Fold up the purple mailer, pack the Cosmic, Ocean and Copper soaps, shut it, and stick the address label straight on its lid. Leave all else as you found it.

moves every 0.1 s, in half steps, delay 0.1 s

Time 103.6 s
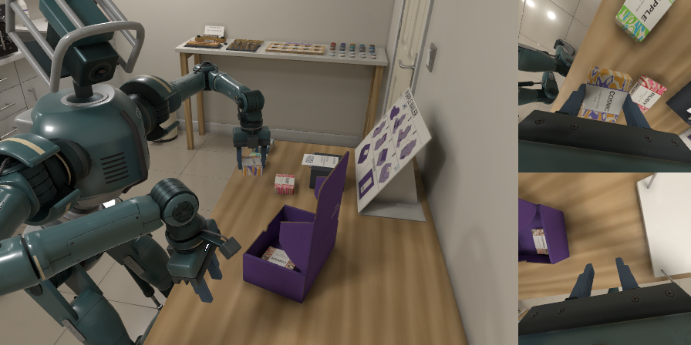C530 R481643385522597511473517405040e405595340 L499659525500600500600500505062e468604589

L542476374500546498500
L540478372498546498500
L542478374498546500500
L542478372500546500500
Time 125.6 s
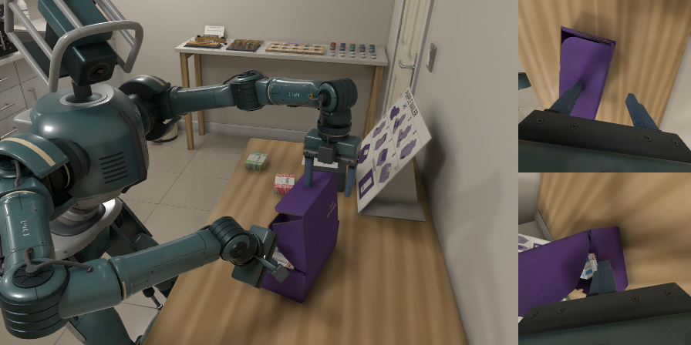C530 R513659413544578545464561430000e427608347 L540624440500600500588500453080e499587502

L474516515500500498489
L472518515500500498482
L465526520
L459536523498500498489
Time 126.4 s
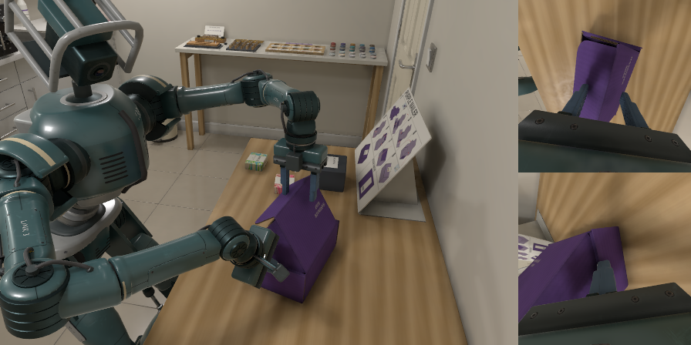C530 R513659413544578545464561430000e427608347 L524635449506600497588493453058e503593524

L482562512486500470500
L485558508484498468497
L485552508485500472500
L485542508488500480500
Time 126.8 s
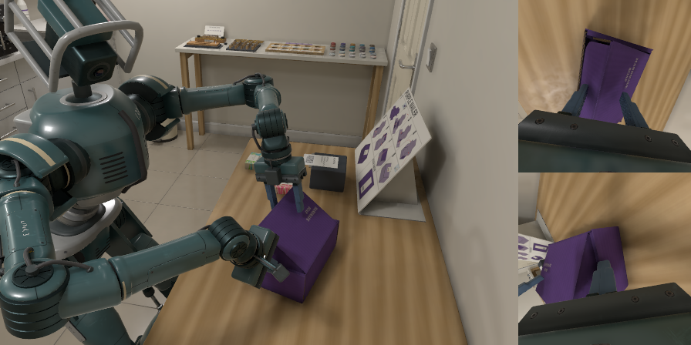C530 R513659413544578545464561430000e427608347 L520647451526596487585471455056e503598534

L485532508498500500500e498506514
L485526510508500519514
L483530510513500526500
L483536510513500524520
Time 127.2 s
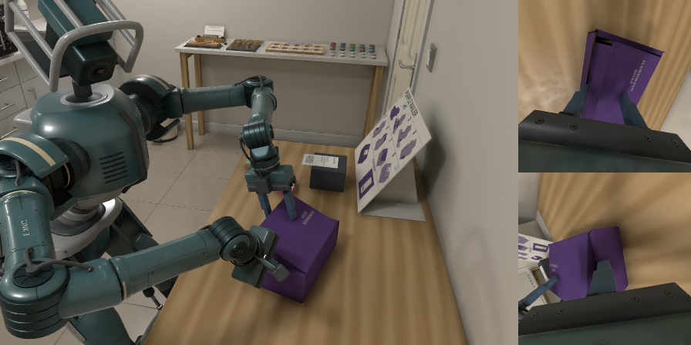C530 R513659413544578545464561430000e427608347 L516652453523597488585474455061e503600535

L489540507510500517500
L494540503505500511500
L498526502
L500512502
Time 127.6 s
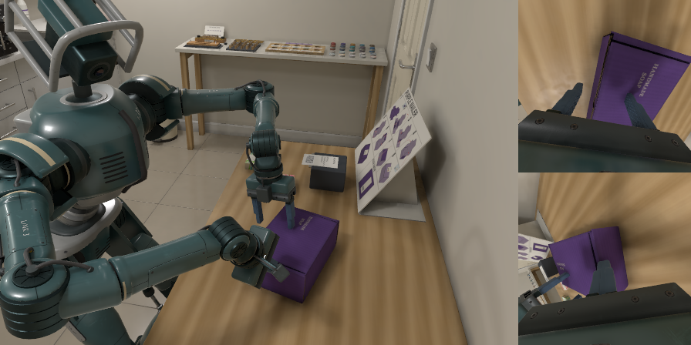C530 R513659413544578545464561430000e427608347 L513659454513599493587485454076e504603533

hold
L502506500502500502500
hold
hold
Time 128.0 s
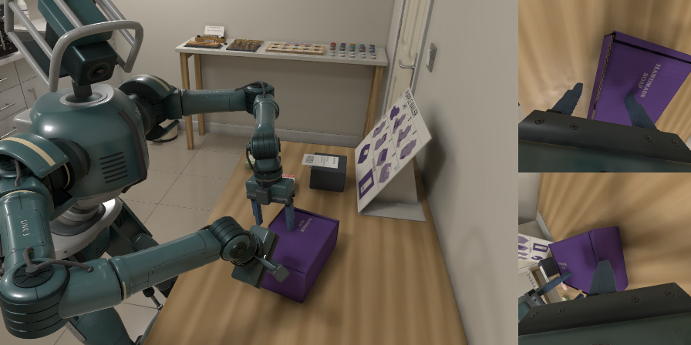C530 R513659413544578545464561430000e427608347 L513660454513599493587485454076e504603533

R498504500 L506482501497500496500
R496480499495502505540 L510458501495500489472
R490458501493502505500 L513446512494500485500
R482446498492500503500e494460497 L512452530494498485500
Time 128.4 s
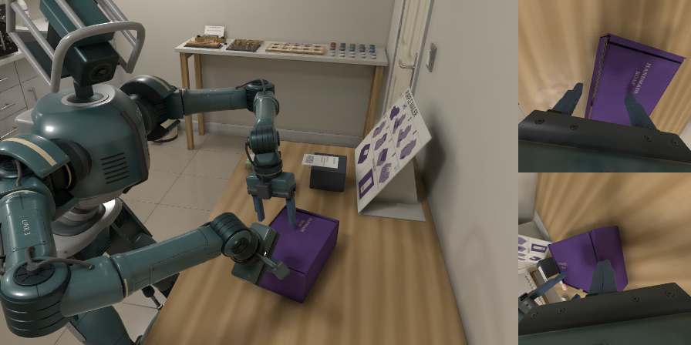C530 R512655413542580543462559429008e427606347 L515653455519598490586478454067e503600536

R459458489483500508500 L516470561494496487500
R436472480472500515500 L519484587494496487500
R409476470461500521500 L520490611494496485500
R393476466455500524500 L521490624494496481500
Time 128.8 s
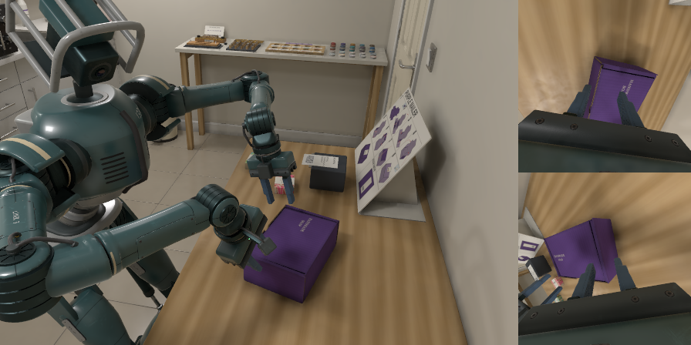C530 R500647409534590528457541420040e423596346 L519648472529595486585468458048e498599554

R407480470459500521500 L522490626493494479500
R434486480470500516500 L522490626493492477500e410510620
R465494488485500510500 L524490628491490473500e393512613
L522490626490490468500e375518609
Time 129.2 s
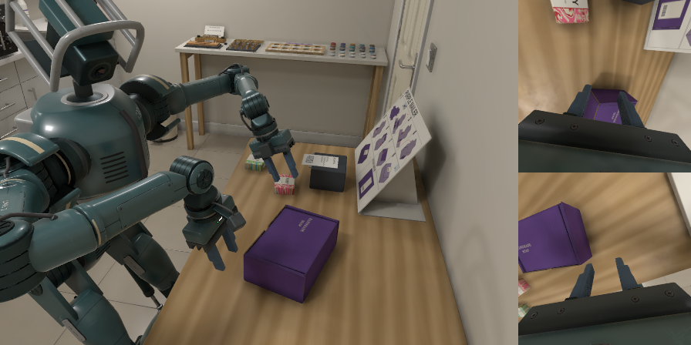C530 R485643405524597507453518413040e421589346 L524646498546587483580451464048e480602580

L522492628487488462500e357522597
L522490626485486458500
L523490624485484456500
L521490620485484456500
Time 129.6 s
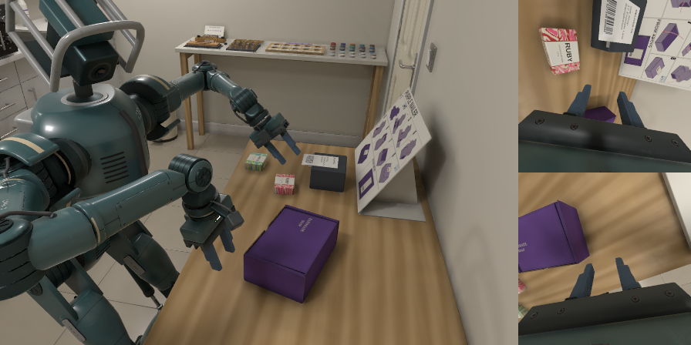C530 R485643405523597507453518413040e421589346 L529644524570568480564427478048e449605598

L520490609485486458500
Re500500500 L518494597487488462500e394514509
L517512569489492472500
L515530540494496483500
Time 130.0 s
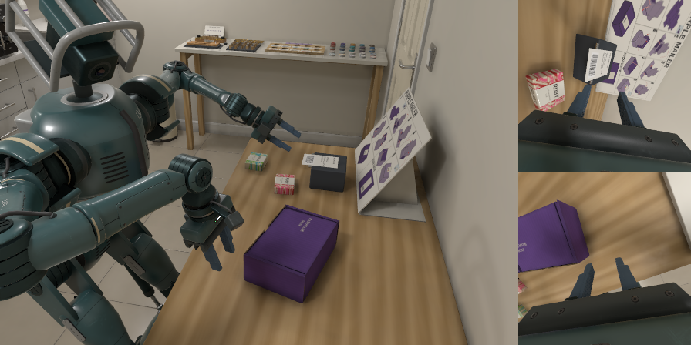C530 R485643405523597507453518413040e421589346 L533643544587546481544411490048e427608601

L514542516497498492500
L511542505e508532497
L508528499e508528497
hold
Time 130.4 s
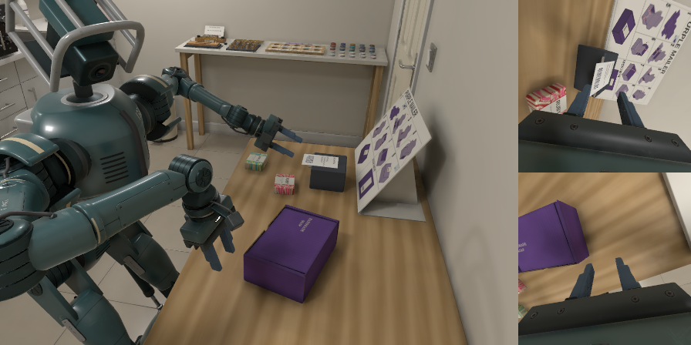C530 R485644405523597507453518413040e421590346 L535651546589542481541409492048e428613601

hold
hold
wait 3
L498500500
L496498499
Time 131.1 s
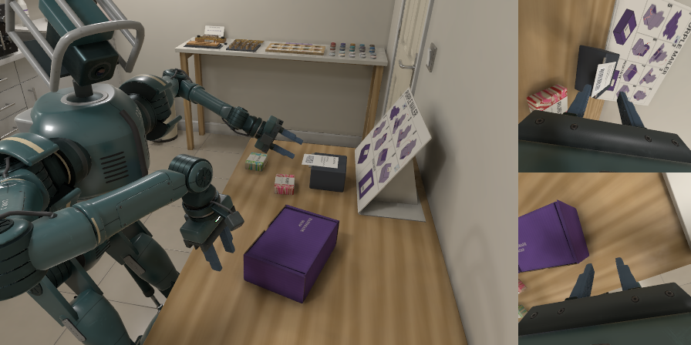C530 R485644405523597507453518413040e421589346 L535651545589542481541409492048e428613600

hold
hold
hold
L518516498e516520498
L537530497e533540494
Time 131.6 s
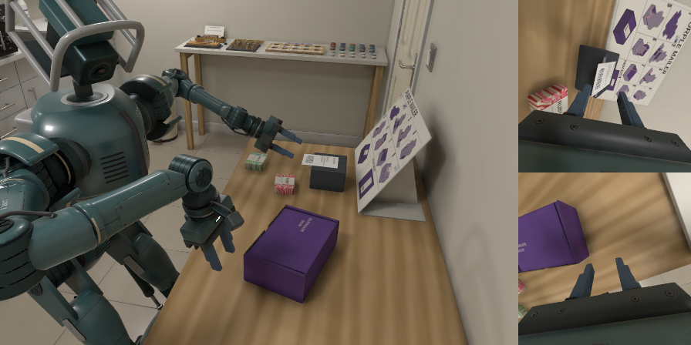C530 R485644405523597507453518413040e421589346 L535651545589542481541409492048e428615600

L545530496e539540493
L537520495e535526492
L521510497e521510497
Le508500499
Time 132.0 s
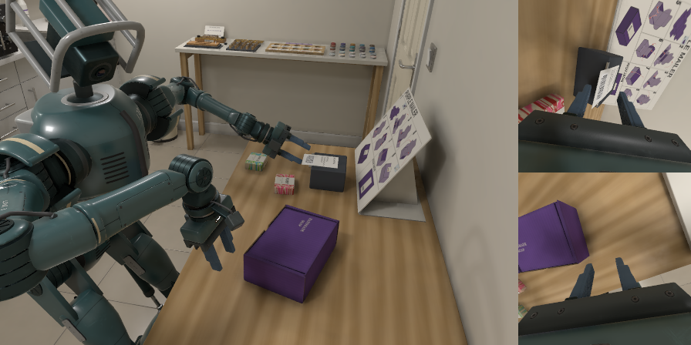C530 R485643405523597507453518413040e421590346 L542656545589542481541409491048e434620599

hold
L500500500500502500460
L500500500500502500460
L500500500500500500460
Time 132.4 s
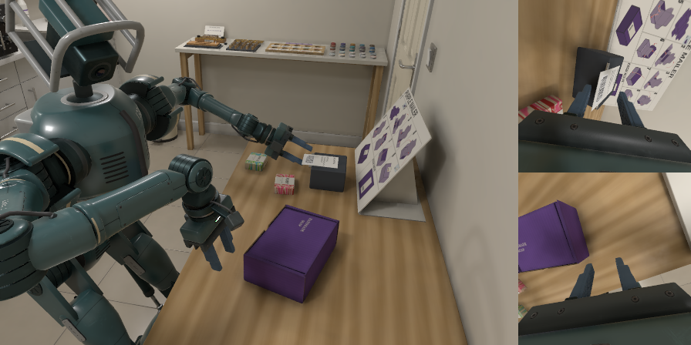C530 R485644405523597507453518413040e421589346 L543657544589542480541409491044e435620599

L500498500500500500465
hold
L500500500
hold
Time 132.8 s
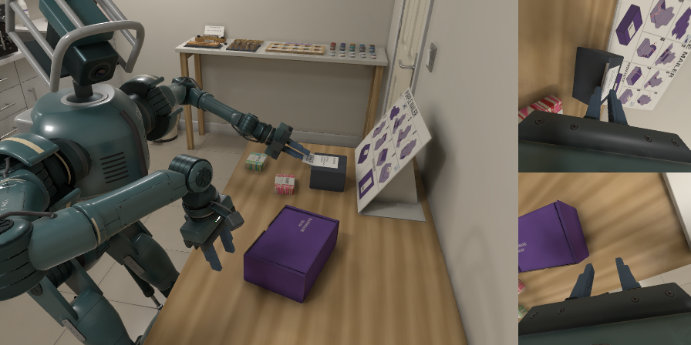C530 R485644405523597507453518413040e421590346 L543656544588542480541409491004e435620599

hold
L500498500
L498484500
L496468499
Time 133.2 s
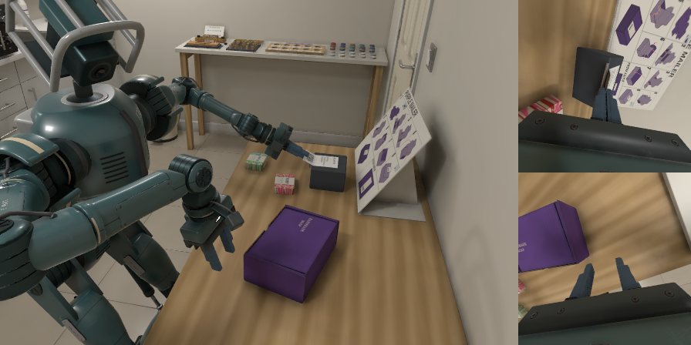C530 R485644405523597507453518413040e421590346 L543656544588542480541409491000e435620599

L494458499
L496448501
L498436502e494492501
L498430502e494496501
